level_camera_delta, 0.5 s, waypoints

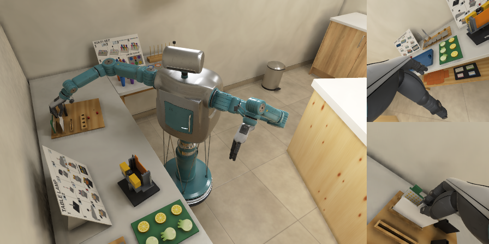R -783 1005 1196, -7 100 -3, -94 -8 -32, 0, tips 15 40 124, 24 53 126, 7 55 125. L 273 827 760, 0 100 0, 50 0 87, 96, tips 15 12 123, 21 -106 124, 4 -106 125. Base. Camera 1129, 2 66 75, 100 -3 0

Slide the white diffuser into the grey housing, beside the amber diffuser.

R574448444500500500501t502516494i498490496m499494497 L500500500 B501500499
